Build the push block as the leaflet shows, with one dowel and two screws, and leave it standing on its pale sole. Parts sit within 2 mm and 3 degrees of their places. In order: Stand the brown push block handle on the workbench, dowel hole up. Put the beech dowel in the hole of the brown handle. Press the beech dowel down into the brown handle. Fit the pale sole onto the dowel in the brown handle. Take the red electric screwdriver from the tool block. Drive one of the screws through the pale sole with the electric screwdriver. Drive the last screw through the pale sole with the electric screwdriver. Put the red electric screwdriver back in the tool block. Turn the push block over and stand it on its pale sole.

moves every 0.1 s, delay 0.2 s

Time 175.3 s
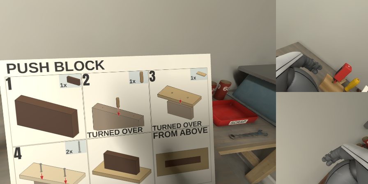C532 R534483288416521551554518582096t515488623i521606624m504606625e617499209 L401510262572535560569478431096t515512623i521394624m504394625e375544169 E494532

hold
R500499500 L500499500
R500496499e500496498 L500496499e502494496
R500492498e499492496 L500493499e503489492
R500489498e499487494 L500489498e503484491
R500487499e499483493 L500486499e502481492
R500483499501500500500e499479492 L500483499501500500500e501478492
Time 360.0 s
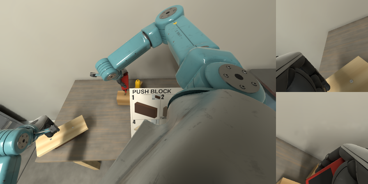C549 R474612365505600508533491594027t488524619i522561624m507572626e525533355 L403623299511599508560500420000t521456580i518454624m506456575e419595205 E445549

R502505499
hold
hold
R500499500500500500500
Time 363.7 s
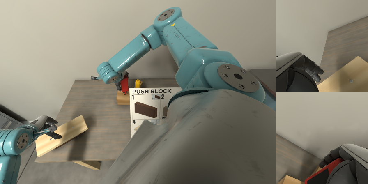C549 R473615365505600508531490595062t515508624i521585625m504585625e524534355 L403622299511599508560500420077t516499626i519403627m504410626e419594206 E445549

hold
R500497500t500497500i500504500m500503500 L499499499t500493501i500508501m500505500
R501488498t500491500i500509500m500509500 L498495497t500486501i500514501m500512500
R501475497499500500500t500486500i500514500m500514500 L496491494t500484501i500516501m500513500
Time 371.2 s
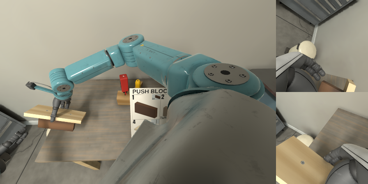C549 R402614317459570442485558580084t514499626i521598626m504599626e494551345 L383607291519507598564424492058t515490624i521417625m504416625e431606185 E445549

R501493518479516504500 L510506516506495477500e496497507
R501493518479516504500 L510505517506495477500e498498508
R500493518479515504500 L510506517507495477500e496498507
R500493517479515504500 L510506516506496478500e497498507
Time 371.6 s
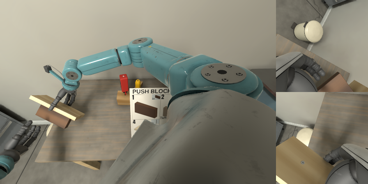C549 R401610324441548435498580560084t515499626i521598626m504598626e501554347 L386609298511492599536407488058t515490624i521417625m504416625e429604188 E445549

R500493516480515503500 L509505514506496479500e503500510
R500494512484512503500 L508504512505496483500e506501510
R500495509488508502500 L506503508503497488500e506501508
R500498504493504501500 L502501504501499494500e504501505
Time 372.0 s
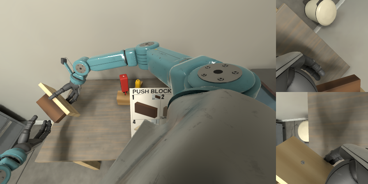C549 R400607331425525439504594533084t515499626i521598626m504599626e507558348 L390611305500480598505402480058t515490624i521417625m504416625e428604191 E445549

Le502501502
L500500500
Rt503543497i500467500
hold
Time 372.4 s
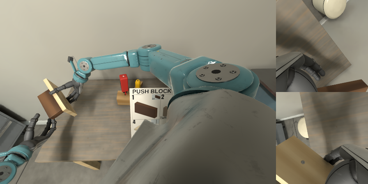C549 R400605334420517442505598522084t515499626i521598626m504599626e509560348 L391612307495478597494403478058t515490624i521417625m504416625e430604194 E445549

R501499500 L499500505t500495500i500505500m500505500
L497500513501502501500
R500499500 L496499521t500499500i500501500m499500500
L497496525t501488499i500507500m500503500
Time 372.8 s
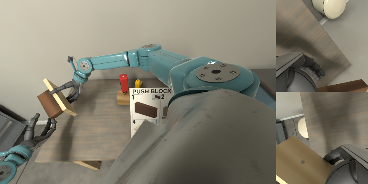C549 R400605334420517442505597522084t515499626i521598626m504598626e509560349 L391612308495478597495403478057t515489624i521418625m504417625e430604194 E445549

L499494524t500499500i500501500m500501500
L500494521t500491499i500506499m500504499
L500497515t499504500i500498500m500501500
L500499507
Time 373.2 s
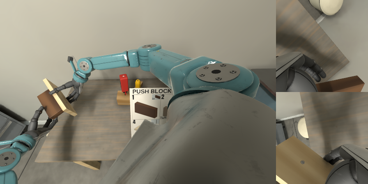C549 R400605334420517442505597522084t515499626i521598626m504598626e509560348 L390610317497477597495403477044t516481624i521424625m504421625e428601203 E445549

Lm500499501
Rt504543497
hold
Lt500497500i500502500m500503499
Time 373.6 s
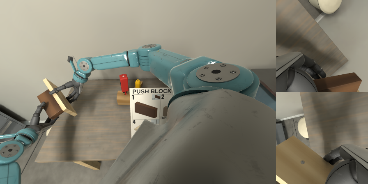C549 R400605334420517442505597522084t515499626i521598626m504598626e509560348 L390610321497477597495403477047t515484624i521423625m504422625e427599207 E445549

Lt500495500i500504500m500506499
Li500504500m500505500
Lt500496500i500504500m500504500
Lt500497500i500504500m500504500
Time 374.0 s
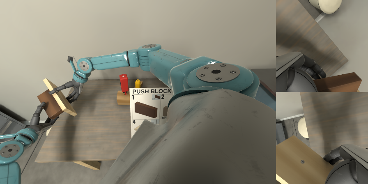C549 R400605334420517442505597522084t517499626i521598626m504598626e509560348 L390610321497477597495403477044t515483624i521424625m504424625e427599207 E445549

Lt500497500i500504500m500505500
Lt500497500i500504500
Rt502542497 Lt500497500i500504500m500504500
Lt500497500i500504500m500505500
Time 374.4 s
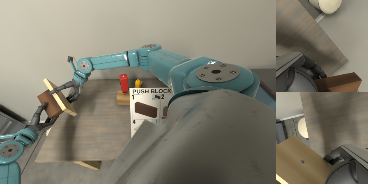C549 R400605334420517442505597522084t517499626i521598626m504598626e509560348 L390610321497477597495403477034t515478624i521429625m504430625e427599207 E445549

Lt500497500i500504500
Lt500496500i500504500m500505500
Lt500496500i500504500m500505500
Lt500501500i500504500m500499500
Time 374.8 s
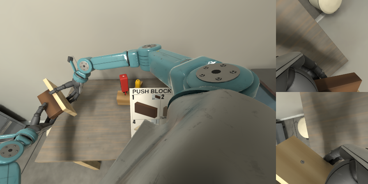C549 R400605334420517442505597522084t517499626i521598626m504598626e509560348 L390610321497477597495403477026t515475624i521434625m504435625e427599207 E445549

Lt500499500i500499500m500501500
Rt501542498 Lt501483495i500509497m500506497
Lt503466487i499519492m500512495
Lt505457480i499527488m501516493
hold
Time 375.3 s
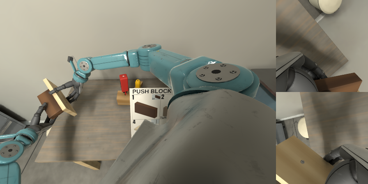C549 R400605334420517442505597522084t517499626i521598626m504598626e509560348 L390610321497477597495403477023t515474624i521436625m504436625e427599207 E445549

Lm501516493
hold
Lt507459480
L501500500500501500500
hold
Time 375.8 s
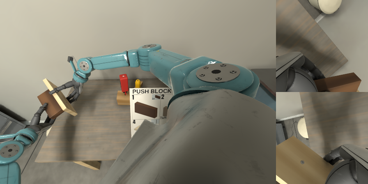C549 R400605334420517442505597522084t516499626i521598626m504598625e509560348 L390610321497477597495403477020t514472624i518438624m504437625e427599207 E445549

hold
Rt500521502i499483502m500491501
Rt500499500i500499500m500499500
Ri500501500m500501500
Rt500499500i500501500m500502500
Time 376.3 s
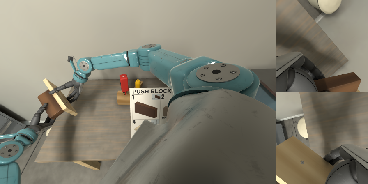C549 R400605334420517442505597522084t516498626i521598626m504598626e509560348 L390610321498477597496403477020t514472624i518438624m504437625e427599207 E445549

Rt500499500i500501501m500502500
Rt500498500i500501501m500502500 Lt506460480i502527488
Rt500494498i501503499m500506500
Rt499494498i501502499m500506500
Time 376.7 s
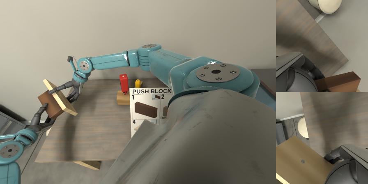C549 R400605334420517442505597522092t516495625i521604625m504602625e509560348 L390610321498477597495403477020t514471624i518437625m504437625e427599207 E445549

R500500499m500504500
Rt499497499
Rt500498500m500499500
Ri499502500
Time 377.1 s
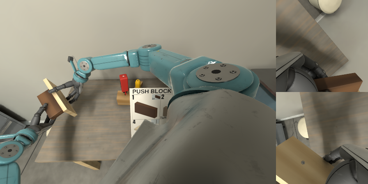C549 R400605334420517442504597522096t515490623i522605624m504607626e509560349 L390610321498477597495403477020t515472624i523438625m505437625e427599207 E445549

hold
hold
hold
hold
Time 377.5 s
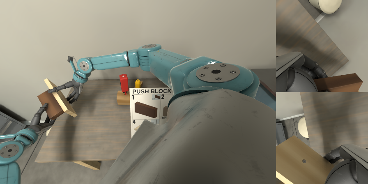C549 R400605334420516442504597522096t515488623i521607623m504606625e509560348 L390610321498478597495403478020t514472624i523438625m505436625e427599207 E445549

Ri500498501
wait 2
Ri500497501
L500499500t507459480i497525488m500517492
hold
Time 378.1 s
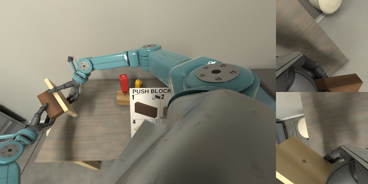C549 R400605334420517442504597522096t515488623i521607624m504606625e509560348 L390610321498478597495403478020t514472624i523438625m505436625e427599207 E445549

hold
Ri500498500
hold
R504499503i500498500 L501499500500500501500
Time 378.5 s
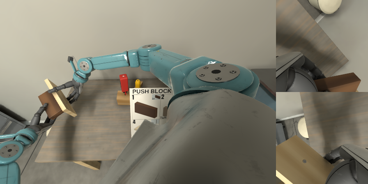C549 R400605334420517442504597522096t515488623i521606624m504606625e509560348 L390610321498478597496403478020t514472624i518437625m504437625e427599207 E445549

R513497509i500498501 L502500499499502506500
R522493517i500496501 L504502498497505511500
R528484525i499494502 L506503498495507517500
R526474529i500500501 L508503498495508520500
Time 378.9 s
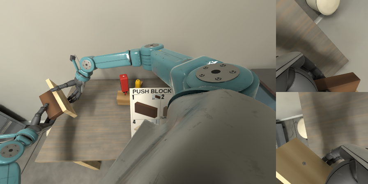C549 R404604337420517442504597522096t515488623i521604624m504606625e511559349 L391610321501479598501402479020t515472624i518437625m504437625e427599207 E445549

R516462527i500504499 L508504497494508521500
R507459522i500505499 L508504496494509522500i502527488m501516493
R502465516i500504499 L508503497494509522500e491496493
R501477511 L508504497494509522500
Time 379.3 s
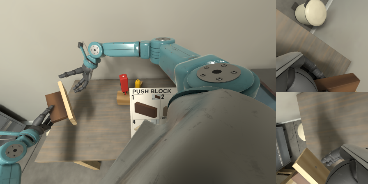C549 R412592348420516442504597522096t515488623i521603625m504606625e520555352 L394613320517491598527405486020t515472624i518437625m504437625e425599204 E445549

R500489505 L509503498494509522500
L509504497494509522500
L509503497494509522500
R500500500 L509503497494508522500
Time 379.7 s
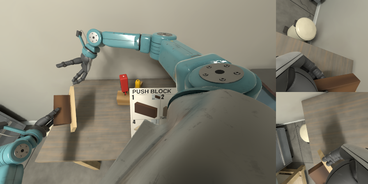C549 R413584352420517442504597522096t515488623i521606624m504606625e520551353 L398615319531508595556418489020t514472624i518437625m504437625e422597202 E445549

L509503498494508522500
L510503498494509521500
L510503498493509521500
L510503498494509522500e494497498
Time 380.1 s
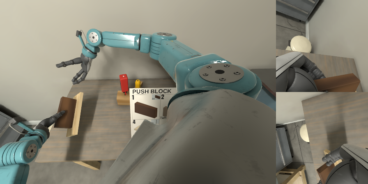C549 R412584352420517442504597522096t515488623i521606624m504606625e520551353 L402618317536525590576436488020t514472624i518437625m504437625e420597201 E445549

L510503498494509522500
L510504497494509522500
L511503498494509522500
L511505498494508521500
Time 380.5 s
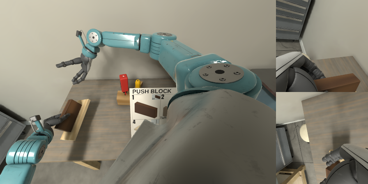C549 R413584352420517442504598522096t515488623i521606624m504606625e520551353 L406620316536545582591462482020t514472624i518437625m504437625e419596200 E445549

L510510498494508520500
L508515498495507516500
L505519499e503502500
L502518499499501502500e503502500
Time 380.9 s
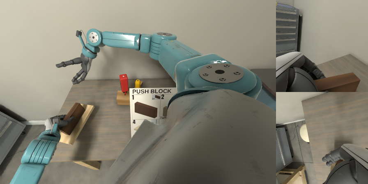C549 R413584352420517442504597522096t515488623i521606624m504606625e520551353 L410625315527564572595492471019t515472624i518437625m504437625e419596200 E445549

hold
L500502500
hold
Lt505459480m501515494
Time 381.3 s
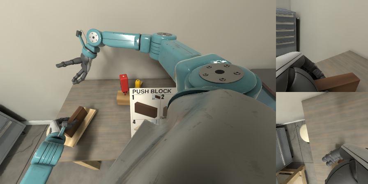C549 R413584352420517442504597522096t515488623i521606624m504606625e520551353 L411631315526567570595496469019t515472624i518437625m504438625e420597200 E445549

hold
hold
hold
L499498499
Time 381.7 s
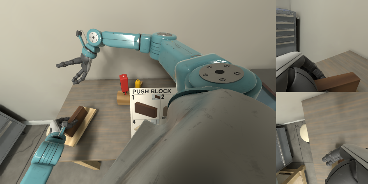C549 R413584352420517442504597522096t515488623i521606624m504606625e520551353 L411631315526567570595496469019t515472624i518437625m504437625e420597201 E445549

hold
hold
hold
L500503501501502502500
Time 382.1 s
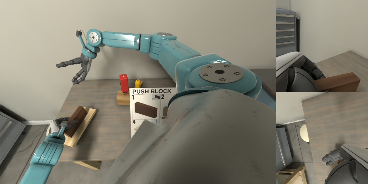C549 R413584352420517442504597522096t515488623i521606624m504606625e520551353 L411630315526567570595496469019t515472624i518437625m504437625e420597200 E445549

L500507501501503505500
L501511501501504505500t504459480i501527487m500515493
L501511501501504504500
L501510500
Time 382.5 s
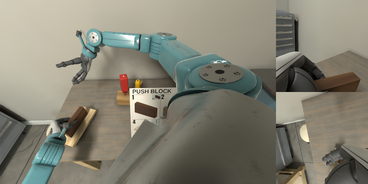C549 R413584352420517442504597522096t515488623i521606624m504606625e520551353 L411633315525567570594500466019t515472624i518437625m504437625e420597200 E445549

L500507499i497524489
L500504499i496523490
hold
hold
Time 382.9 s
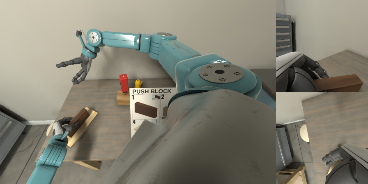C549 R412584352420517442504597522096t515488623i521606624m504606625e520551353 L411636315525567570593502464019t513472624i525438625m503437626e422598200 E445549

hold
Lt504472489i496516494m501511495
L501503500t501493498i499504499m500503499
Lt500501500i501500500m500499500
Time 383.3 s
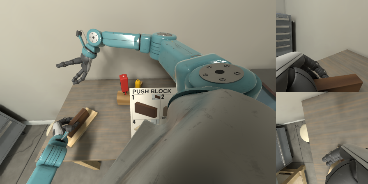C549 R413584352420517442504597522096t515488623i521606624m504606625e520551353 L411636315525567570593502464020t514471624i525438625m503436626e422598200 E445549

Lt499502500i502499500m500499500
Lt499502500i501499500m500498500
Lt499502500i500499500m500498500
L500500500t500506500i499494500m500493500
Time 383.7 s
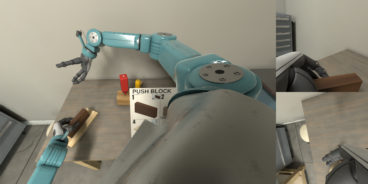C549 R413584352420517442504597522096t515488623i521606624m504606625e520551353 L411637315525567570593502464024t514474624i525435626m502434626e422598200 E445549

Lt501510500i498487499m501489499
Lt501512500i497485499m501487499
L499500500i497490500
L499501500t501504500
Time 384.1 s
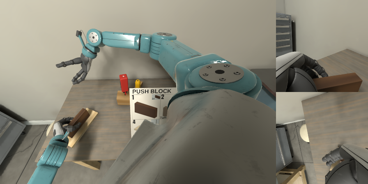C549 R412584352420517442504597522096t515488623i521606624m504606625e520551353 L411637315525567570593502464035t514479624i524429625m503428626e422598200 E445549

Lm501499500
L500500500
hold
hold
L498493494
